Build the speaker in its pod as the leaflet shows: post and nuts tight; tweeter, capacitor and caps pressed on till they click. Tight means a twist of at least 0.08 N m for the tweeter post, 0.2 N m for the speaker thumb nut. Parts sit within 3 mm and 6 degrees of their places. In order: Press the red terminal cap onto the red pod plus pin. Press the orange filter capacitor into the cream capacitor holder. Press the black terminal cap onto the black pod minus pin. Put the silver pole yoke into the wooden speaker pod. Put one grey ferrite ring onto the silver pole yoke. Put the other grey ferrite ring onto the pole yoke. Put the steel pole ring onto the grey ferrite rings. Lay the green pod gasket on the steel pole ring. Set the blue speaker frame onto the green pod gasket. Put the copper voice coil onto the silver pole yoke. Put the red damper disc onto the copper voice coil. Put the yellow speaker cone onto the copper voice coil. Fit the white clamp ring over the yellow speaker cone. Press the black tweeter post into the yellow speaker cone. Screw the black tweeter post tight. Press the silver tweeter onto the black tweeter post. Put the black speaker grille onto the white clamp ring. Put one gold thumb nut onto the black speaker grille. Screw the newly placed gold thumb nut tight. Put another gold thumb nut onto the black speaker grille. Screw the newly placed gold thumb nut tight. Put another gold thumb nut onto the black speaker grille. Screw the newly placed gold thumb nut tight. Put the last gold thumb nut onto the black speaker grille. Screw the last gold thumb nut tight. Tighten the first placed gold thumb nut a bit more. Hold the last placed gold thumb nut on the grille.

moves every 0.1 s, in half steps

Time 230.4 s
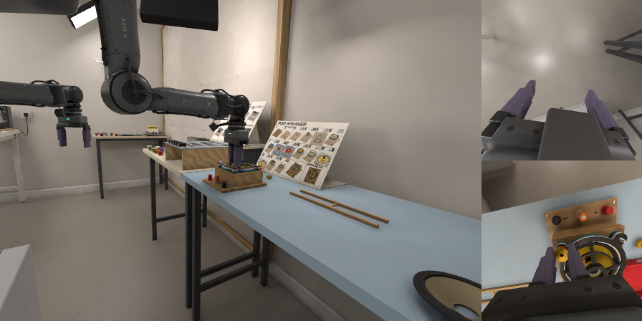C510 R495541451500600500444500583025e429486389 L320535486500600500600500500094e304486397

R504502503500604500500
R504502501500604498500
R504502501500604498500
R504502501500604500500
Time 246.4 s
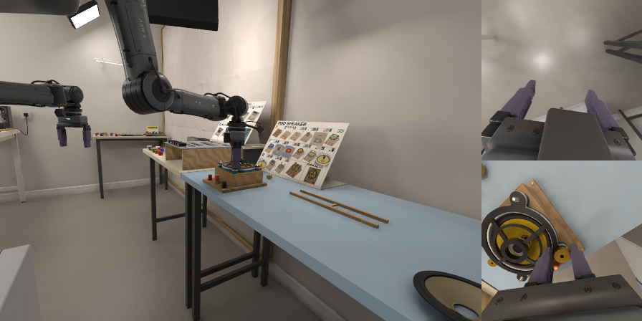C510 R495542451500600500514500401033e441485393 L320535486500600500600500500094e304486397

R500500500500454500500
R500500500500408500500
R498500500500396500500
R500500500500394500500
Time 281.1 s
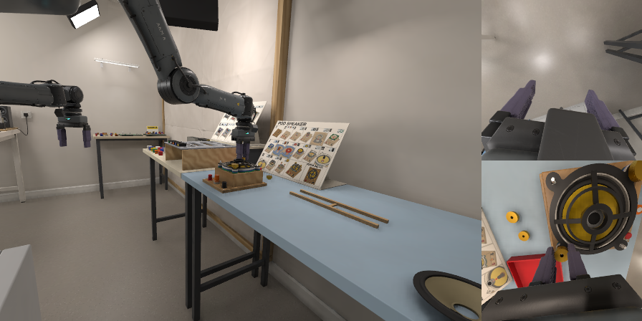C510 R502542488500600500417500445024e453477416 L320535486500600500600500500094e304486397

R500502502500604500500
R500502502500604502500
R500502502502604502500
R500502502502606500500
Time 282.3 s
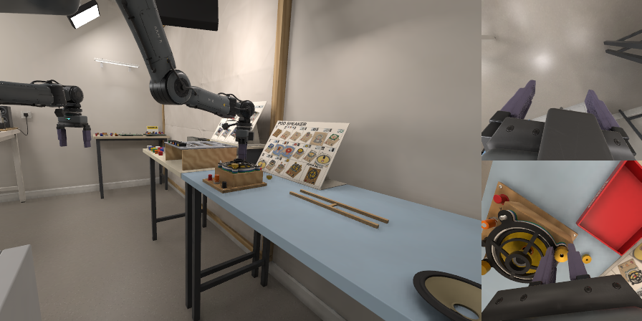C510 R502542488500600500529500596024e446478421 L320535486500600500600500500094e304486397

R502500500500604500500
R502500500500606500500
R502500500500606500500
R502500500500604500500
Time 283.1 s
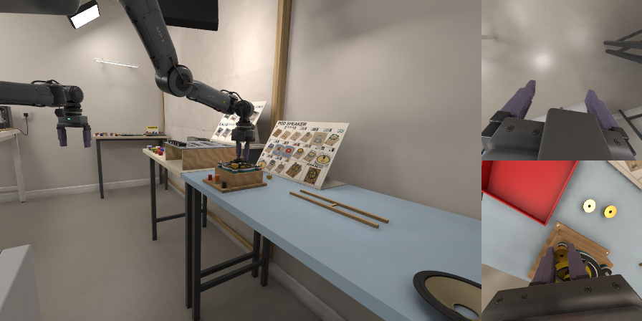C510 R502542488500600500594500465024e443469437 L320535486500600500600500500094e304486397

R500500500500606500500
R500500500500606500500
R500500500500598502510
R500500500500570502509
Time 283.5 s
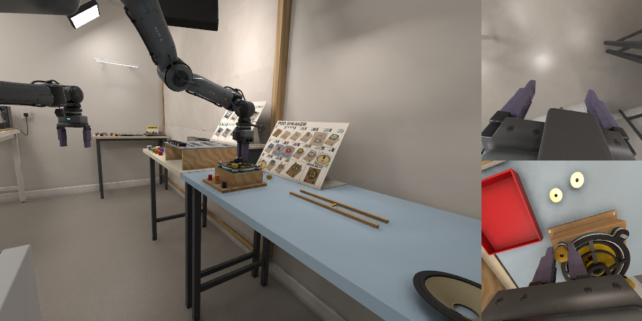C510 R502542488500600500543500410024e441463446 L320535486500600500600500500094e304486397

R500500500500538500500
R498500500500516500500
hold
R502500502500500500500
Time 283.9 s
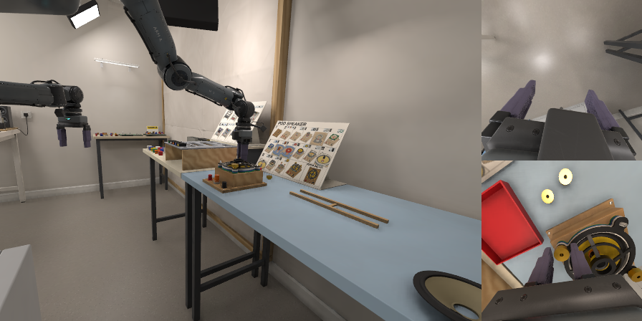C510 R502542488500600500532500405033e441461447 L320535486500600500600500500094e304486397

hold
hold
hold
R500500500500454500500
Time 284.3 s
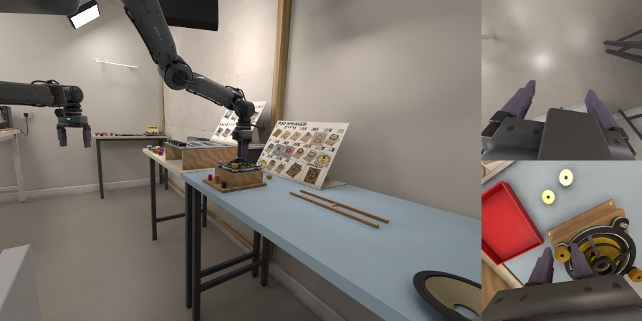C510 R502542489500600500537500407033e441461447 L320535486500600500600500500094e304486397

R500500500500410500500e505524472
R500500498500396500500
R500502498502394500500
R502500500502394500500
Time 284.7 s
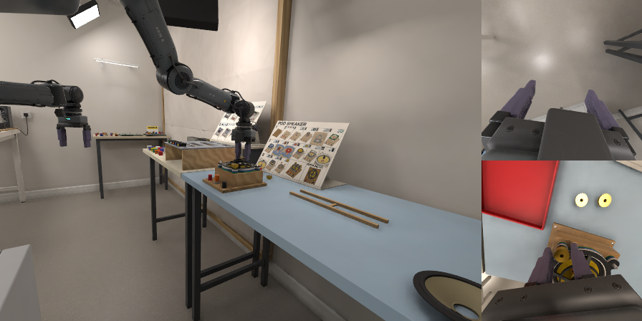C510 R502542488500600500593500463033e443466441 L320535486500600500600500500094e304486397

R500500500500396500500e507530457
R500500500502396498500
R500502498502396500500
R500500500500396500500
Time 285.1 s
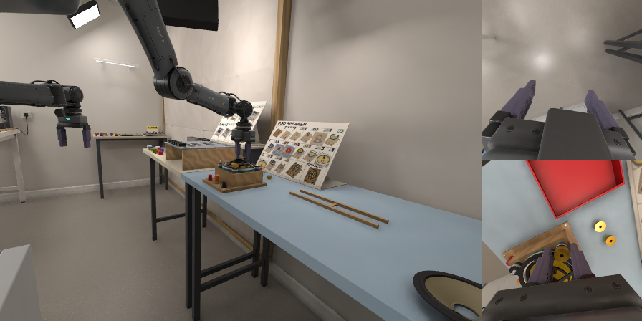C510 R502543488500600500591500542033e445472431 L320535486500600500600500500094e304486397

R502498500500394500500
R500500500502396500500
R500502500502396500500
R500500500502396500500
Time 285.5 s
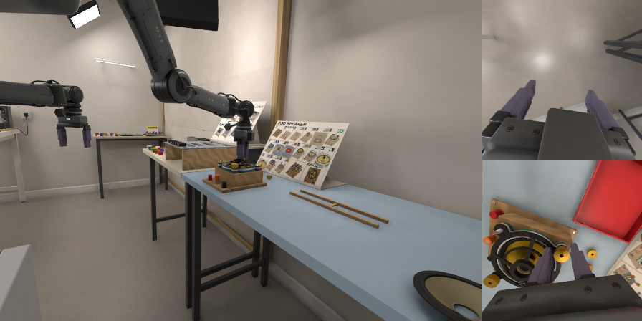C510 R502543488500600500541500591033e446476424 L320535486500600500600500500094e304486397

R500498500502396500500
R500500500500396500500
R500502500500396500500
R500500500502396500500
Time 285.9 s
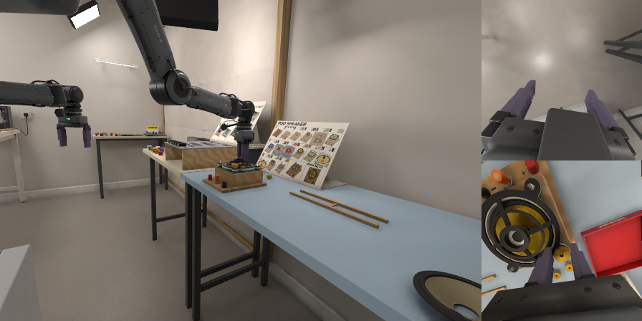C510 R502543488500600500452500588033e446478419 L320535486500600500600500500094e304486397

R500500500502396500500
R500502500500396500500
R500500500500396500500
R502498500502396500500
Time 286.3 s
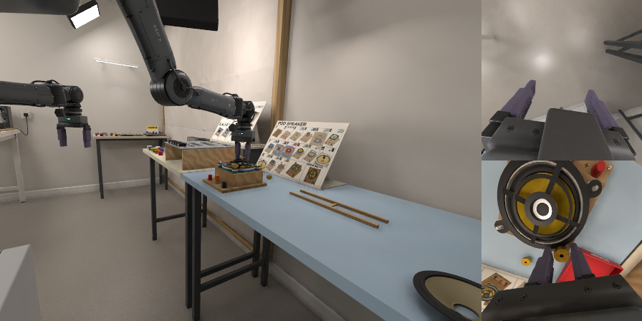C510 R502543488500600500403500525033e448479416 L320535486500600500600500500094e304486397

R502498500502396500500
R500500500500396500500
R500500502500396500500
R500500502500396500500
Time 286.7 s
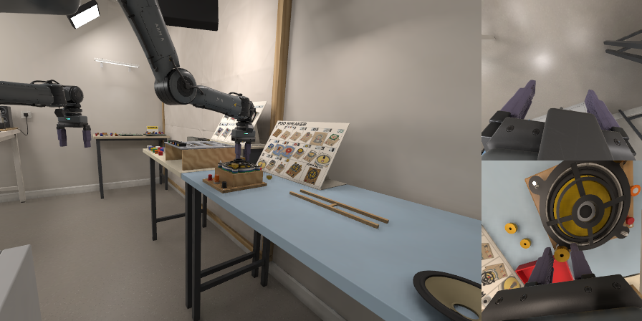C510 R502542489500600500416500446033e451478416 L320535486500600500600500500094e304486397

R500500500500396500500
R500500500502396500500
R500500500502396500500
R500500500500396500500
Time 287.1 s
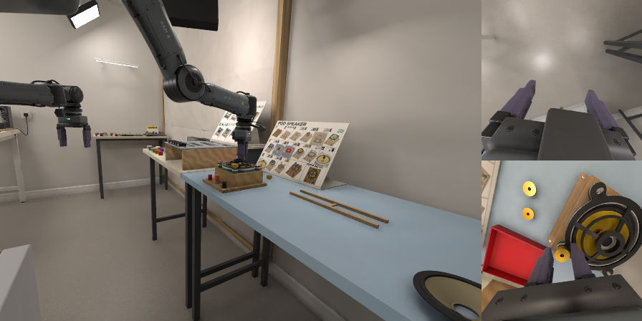C510 R502543488500600501482501402033e457476417 L320535486500600500600500500094e304486397

R500500500500396500500
R500498500500396500500
R500498500500396500500
R502500500500396500500
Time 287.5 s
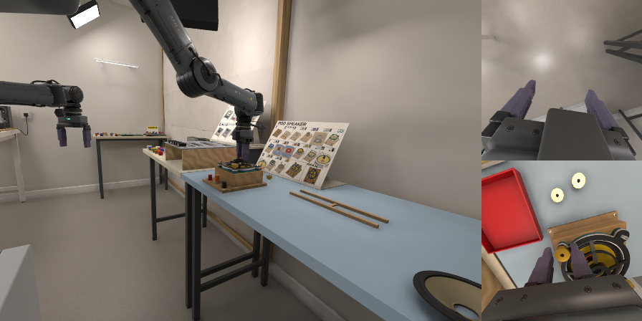C510 R502542489500600501551500414033e466471418 L320535486500600500600500500094e304486397

R502500500500396500500e538476502
R500500500500396502500
R498500500500400502467
R502498500500430500500
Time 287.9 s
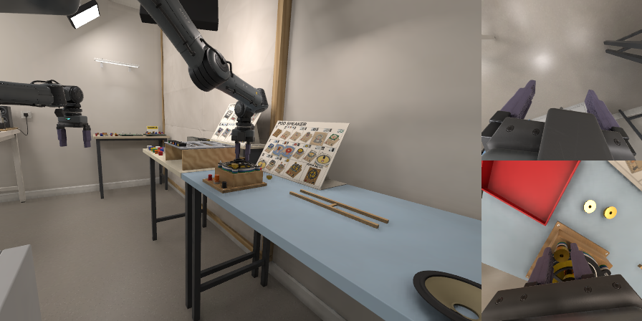C510 R502542488500600500599500483033e474465418 L320535486500600500600500500094e304486397

R500500500500462500500
R498502500500484500500
R500500500502496500500
hold
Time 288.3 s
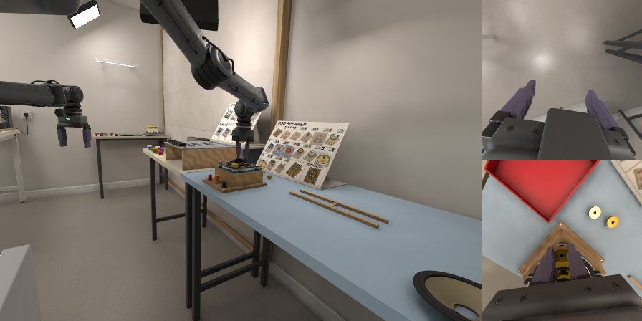C510 R502542488500600501600500494025e476464418 L320535486500600500600500500094e304486397

R502500500500500500500
hold
hold
R500500500500546500500e482514501
R500500500500592500500
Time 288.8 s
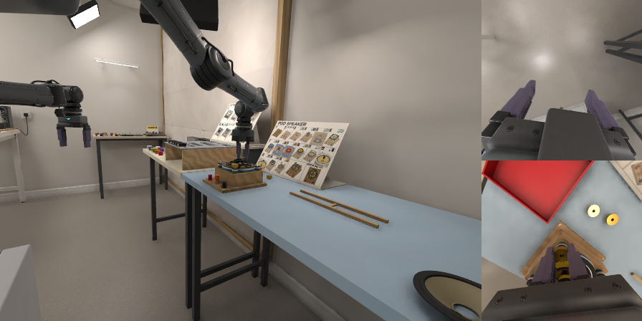C510 R502542488500600501598500480025e475465418 L320535486500600500600500500094e304486397

R500500500500606500500e464524500
R500500500500608502500
R500500500500606502500
R500500500500606502500e456528499
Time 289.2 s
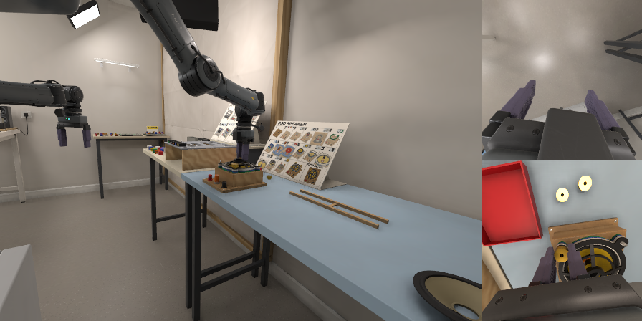C510 R502542488500600500552500415025e467470418 L320535486500600500600500500094e304486397

R500500500500606500500
R500500500500606500500
R500500500500606502500
R500500500500606502500
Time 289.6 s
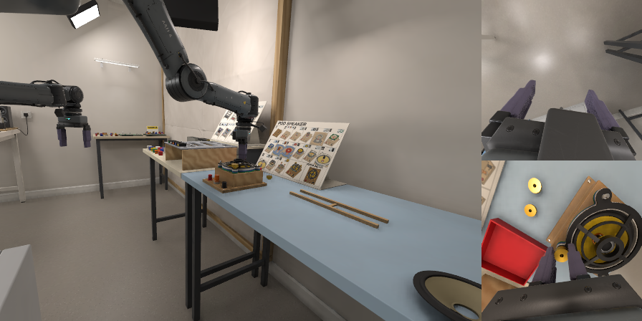C510 R502542488500600500472500404025e457475417 L320535486500600500600500500094e304486397

R500500502500606500500
R500500502500606500500
R500502502500606500500
R500502502500604500500
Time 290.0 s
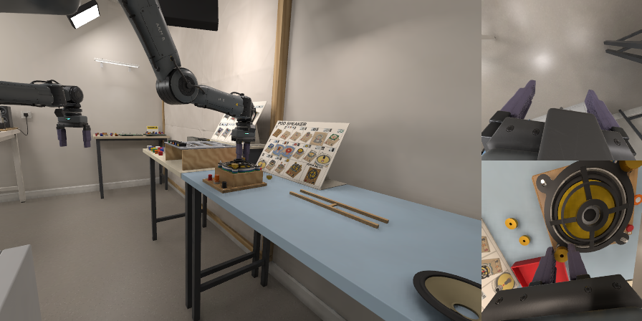C510 R502542488500600500416500446024e451478416 L320535486500600500600500500094e304486397

R500502502500606500500
R500500502502606500500
R500502502502606500500
R502502502500604500500
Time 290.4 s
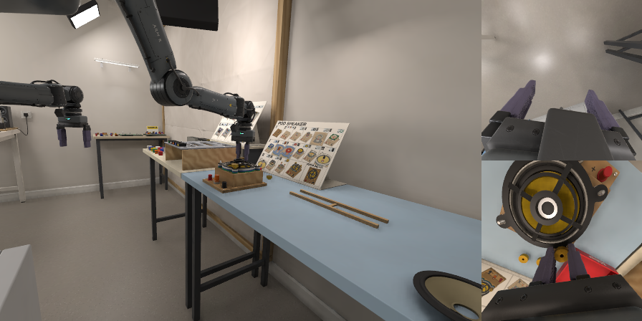C510 R502542488500600500403500525024e448479416 L320535486500600500600500500094e304486397

R502502502500606502500
R502502502500606500500
R502502502500606500500
R502500502502606500500
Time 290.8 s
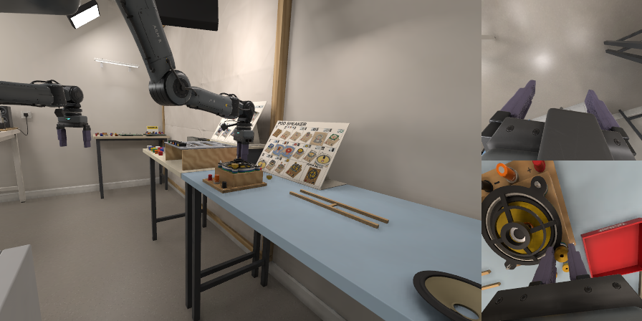C510 R502543488500600500462500593024e446479418 L320535486500600500600500500094e304486397

R502500500500606500500
R502502500500606500500
R502502500500606500500
R502502500500600500500
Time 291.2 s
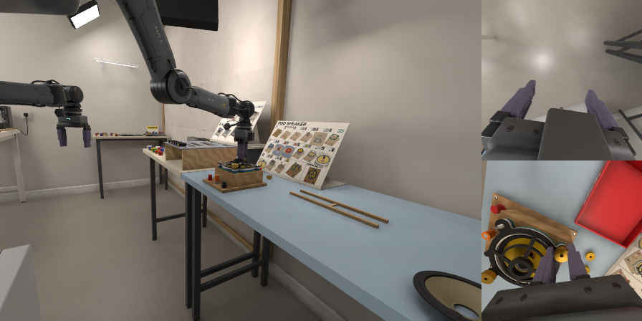C510 R502543488499600500543500591024e446477423 L320535486500600500600500500094e304486397

R502502500500576500500
R502500500500550500500
R502500500500536500500
R502500500500534500500
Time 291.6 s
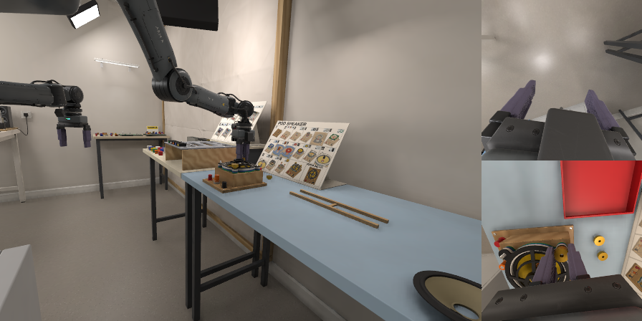C510 R502543488499600501578500563024e445475427 L320535486500600500600500500094e304486397

R500500500500536500500
R500500500500486500500
hold
hold
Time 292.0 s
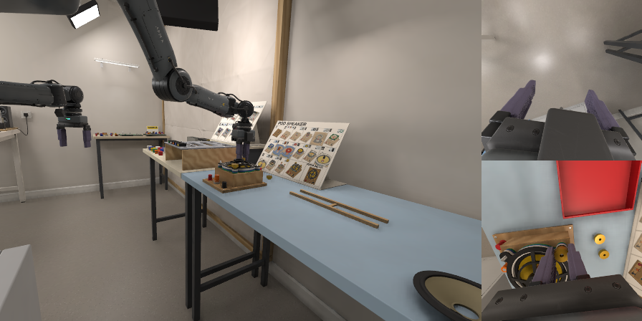C510 R502543488499600501579500562024e445475427 L320535486500600500600500500094e304486397

hold
hold
R500500500500540500500
R500500500500582500500
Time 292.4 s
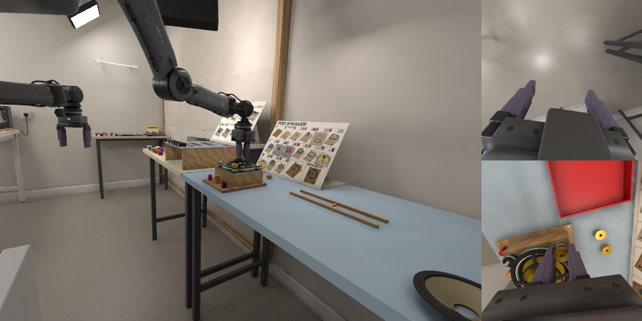C510 R502543488500600501590500544024e445474428 L320535486500600500600500500094e304486397

R500500500500596500500
R500500500500598502500
R500500500500598502500
R500500500498598502500e494476537
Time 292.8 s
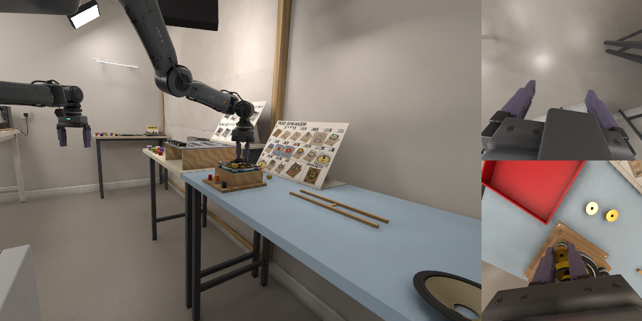C510 R502543488499600501596501472026e443469437 L320535486500600500600500500094e304486397

R500500500498600502500
R500498500498598500500
R500498500498596500500
R500498502500592502500
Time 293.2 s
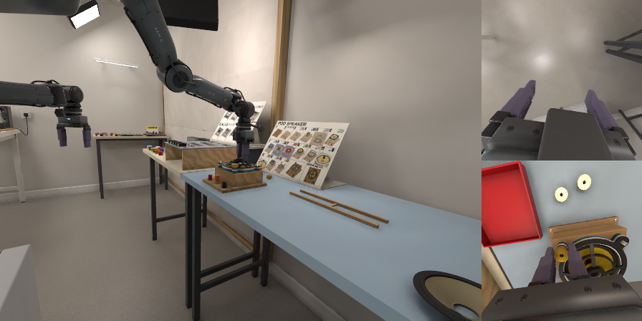C510 R502543488500600500551501414025e441464445 L320535486500600500600500500094e304486397

R500498502500568502500
R498498500500540500510
R498498500500518500508
hold
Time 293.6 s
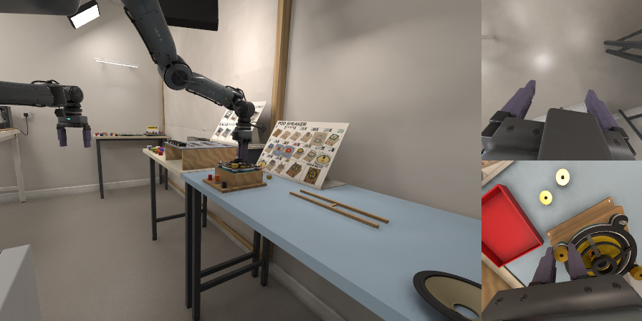C510 R502543488500600500528500404032e441461447 L320535486500600500600500500094e304486397

hold
R500498502
R500488502
R502476500500498500509e503502496
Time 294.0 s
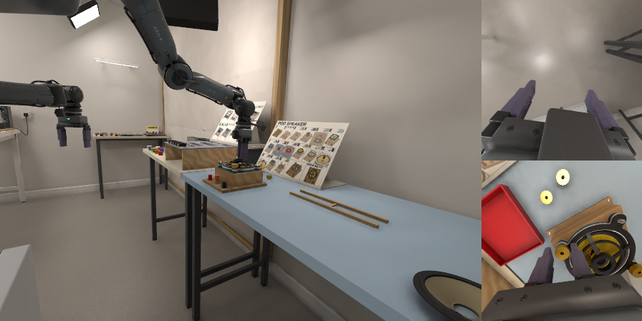C510 R502541489499600500528501404033e441461448 L320535486500600500600500500094e304486397

R504468501500488500500
R508468501500474500500
R513476506500454500500
R517486509500434500500
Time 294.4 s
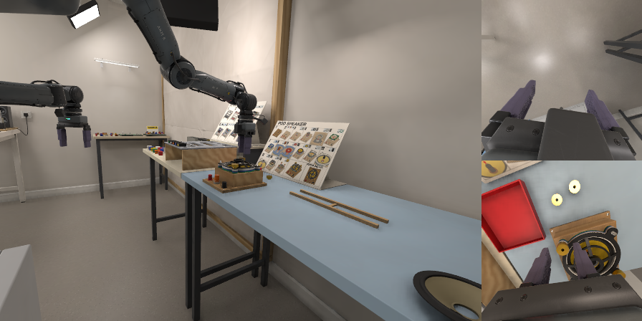C510 R504534490500600500553500415042e443460447 L320535486500600500600500500094e304486397

R519494509500424500500
R521498509500420500500
R521498509500418500500
R521498509502416500500
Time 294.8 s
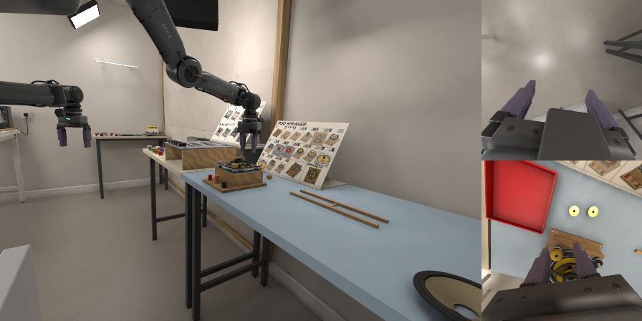C510 R508534491500600500589500455042e449460446 L320535486500600500600500500094e304486397

R523498510502416500500
R521498509502418500500
R521496509500418498500
R520498511500418498500
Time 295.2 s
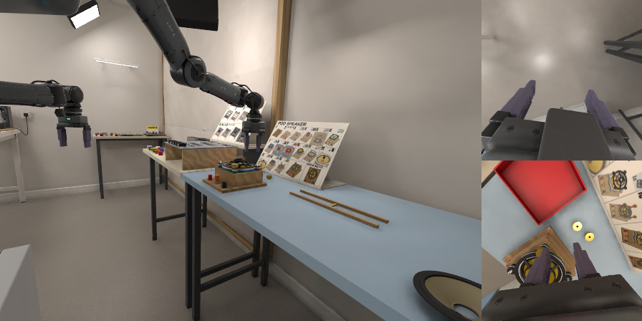C510 R513533494500600500596500527042e453461443 L320535486500600500600500500094e304486397

R522498512502418500500
R523498510502418500500
R521496509500418500500
R520496511500418500500
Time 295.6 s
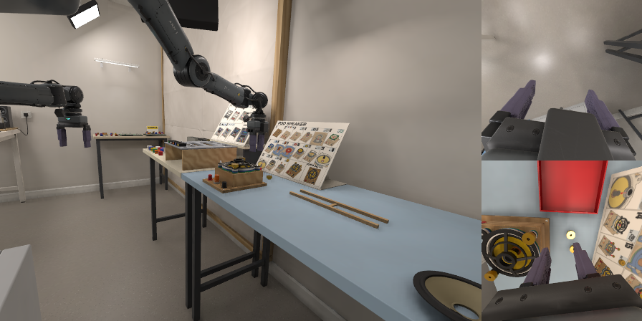C510 R518533496500600499561501579042e457461440 L320535486500600500600500500094e304486397

R521498509502420500500
R521498508502424500500
R515498509500436500500
R511498508500452500500
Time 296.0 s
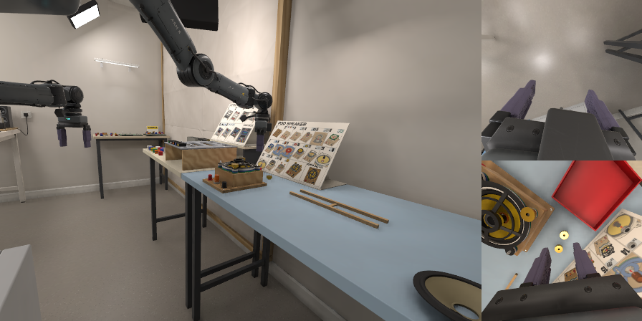C510 R522532498500600499511501599042e460461438 L320535486500600500600500500094e304486397

R509498506502468500500
R506500501502480500500
hold
R500500500500498500500
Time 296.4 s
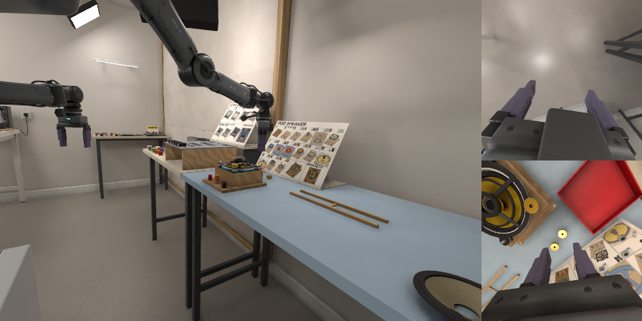C510 R523532499500600500498500600042e461461437 L320535486500600500600500500094e304486397

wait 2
R500502500
R500510500e499512496 L500508500e500508500
R500524500e499528496 L500524500e500524500
R500538500e500540498 L500540498e500538500
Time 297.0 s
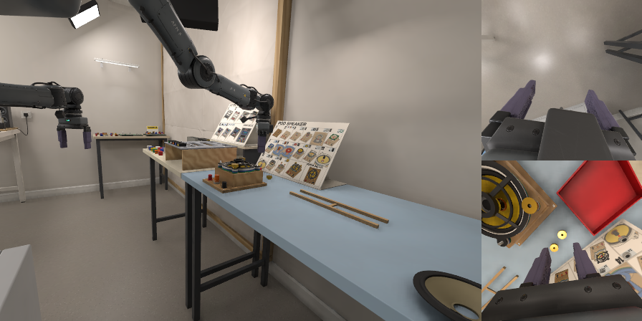C510 R523535499500600500498500600042e462464437 L320538486500600500600500500094e304489397

R500548500e500542500 L500548500e500542500
R500552500e500540502 L500550500e500540500
R500546500e498538502 L500546500e500540500
R500540500e498540500 L500540500e500540500
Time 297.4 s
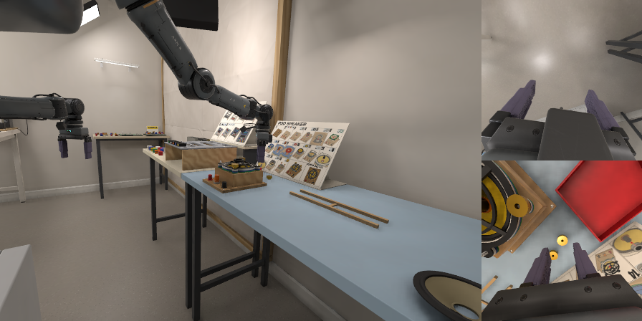C510 R523545499500600500498500600042e462473437 L320547486500600500600500499094e304498397

R500538500e498542500 L500538500e500540500
R500538500e498542500 L500538500e500540500
R500532500e498542498 L500532500e500540500
R500518500e498534498 L500518500e500530500
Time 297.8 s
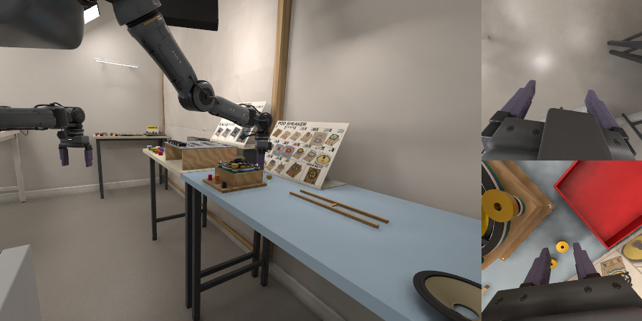C510 R523554499500600500498500600042e462482437 L320557486500600500600500500094e304507397

hold
hold
hold
hold
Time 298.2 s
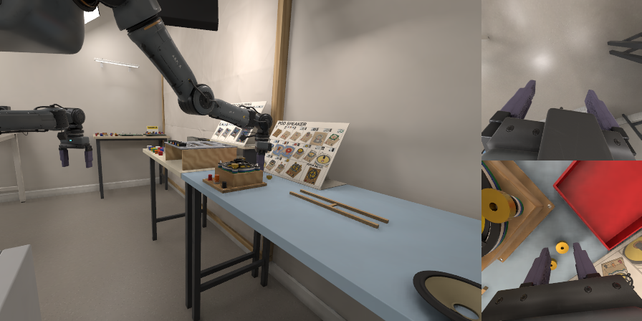C510 R523554499500600500498500600042e462484437 L320557486500600500600500500094e304509397

R500502500
R504510501 L500500500
R504520501500502498500
R502528500
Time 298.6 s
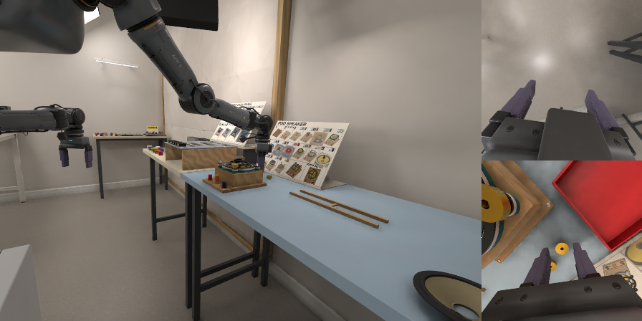C510 R523557499500600500498500600042e462483438 L320557486500600500600500500094e304509397

R500530500
R502522500
R502514500
R500508500
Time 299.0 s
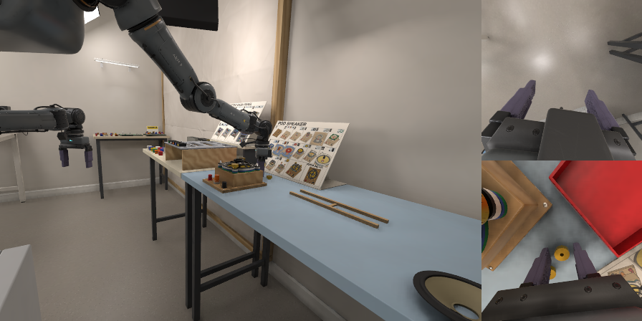C510 R524562499501600500499500600042e463482439 L320557486500600500600500500094e304509397

hold
hold
R502500500500500500460
R500500500500500500460
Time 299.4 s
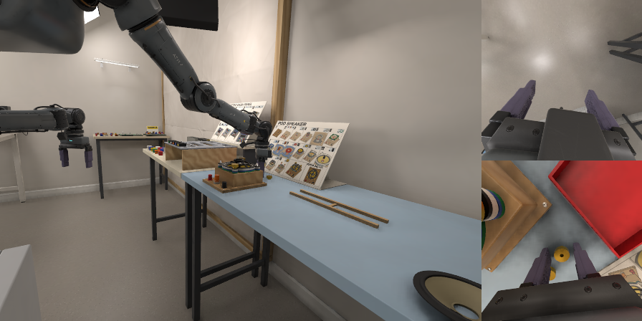C510 R524562499501600500499500600042e463482439 L320557486500600500600500500094e304509397

R500500500500500500460
R500500500500500500463
hold
hold
R500500500
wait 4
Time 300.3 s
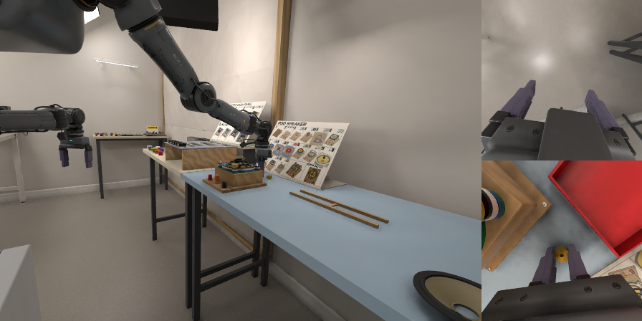C510 R524562499501600500499500600025e463482439 L320557486500600500600500500094e304509397

R500496500 L500496500
R500484500e500484500 L500484500e500484500
R500468500e502464500 L500468500e500466500
R502454500e500456500 L500456502e500456500
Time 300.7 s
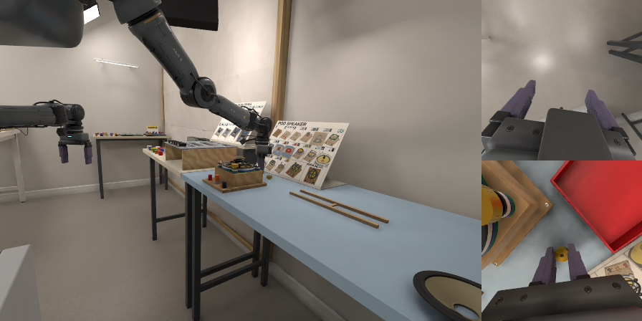C510 R524557499501600500499500600025e463478439 L320552486500600500600500500094e304505397

R500448500e498460498 L500450500e500458502
R498452500e498462498 L500452500e500460502
R498458500e500460500 L500458500e500460500
R500460500e500458500 L500458500e500460500
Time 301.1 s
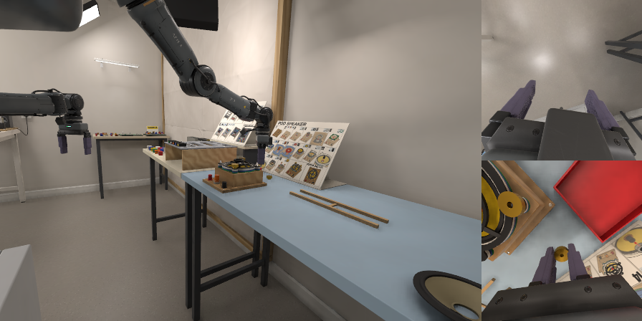C510 R523546499501600500499500600025e462469439 L320542486500600500600500500094e304496397

R500460500e502458500 L500460500e500460500
R500464500e502458500 L500466500e500460500
R500474500e504456503 L500476500e500460498
L500488500
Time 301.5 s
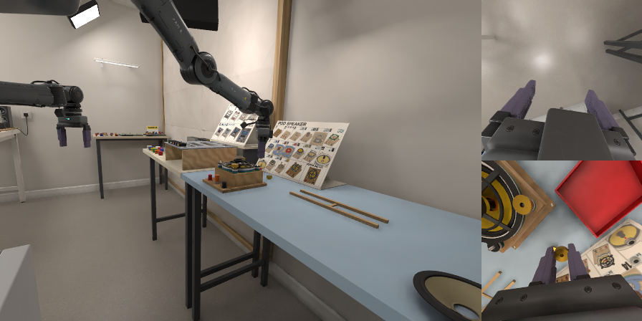C510 R523540499500600500499500600025e463460439 L320535486500600500600500499094e304486397

hold
L500500498
hold
hold
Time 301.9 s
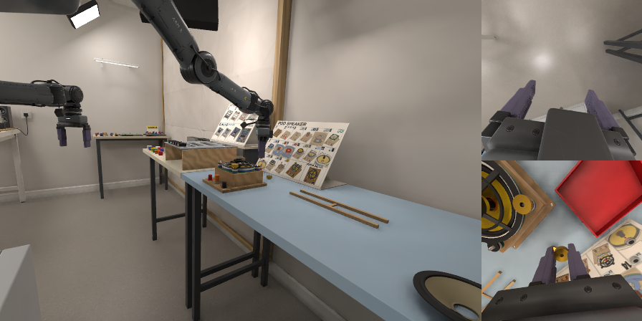C510 R523540499501600500499500600025e463459439 L320535486500600500600500500094e304486397

R501498496500488500500
R498496489500472500500
R497496483500452500500
R494496477500432502500
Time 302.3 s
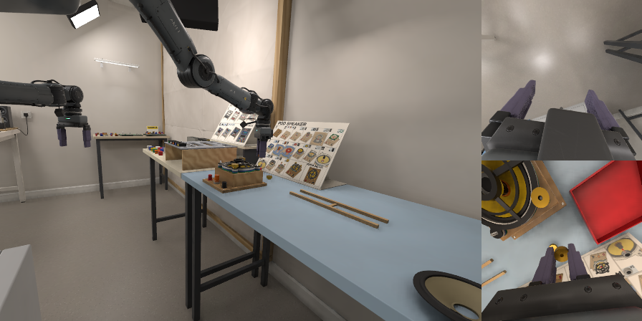C510 R523539496501600500470500596025e462463435 L320535486500600500600500500094e304486397

R494494473500418502500
R495494469500412500500
R493494468500412500500
R493494470500412502500
